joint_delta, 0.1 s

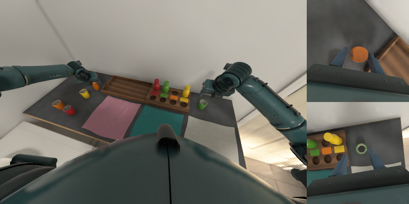R joints 42 45 -42 117 43 -98 54, 487 -237 140, 42 -6 -90, -12 -99 1, 58. L joints 86 55 -114 69 -107 40 -131, 607 472 52, 48 17 -86, 36 -93 1, 58. Torso joints 504. Base. Head 6 52. Camera 104 7 530, 62 6 -78, 10 -99 0

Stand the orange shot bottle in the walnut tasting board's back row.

R479513500482491537484500 L496496500494501496500500 B500500500
